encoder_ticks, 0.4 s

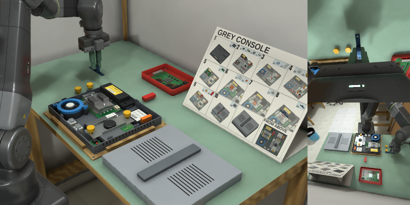R joints -29 36 71 0 73 -53, 566 211 75, 0 0 -100, 99 -13 0, 13. Torso joints 300. Base. Camera -286 -892 734, 63 58 -52, 68 -73 0
1713,2458,2854,2047,2879,1448,13,300,0,0,2048

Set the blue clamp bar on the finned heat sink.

1752,2360,2972,2047,2861,1409,0,300,0,0,2048
